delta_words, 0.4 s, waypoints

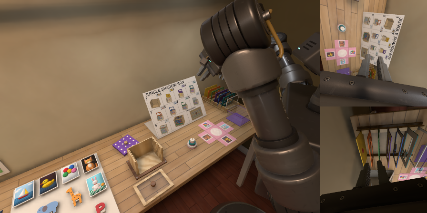R 456 524 1172, -30 95 -7, 64 15 -75, 19. L 169 288 671, -30 83 47, -39 -55 74, 18. Base. Camera 721, -3 55 84, 100 5 0

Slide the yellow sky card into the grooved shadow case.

R left 5 down 55 away 43 tipnear 6 cw 7 tipright 3 L right 7 up 2 away 5 ccw 3 tipright 3 B500500500
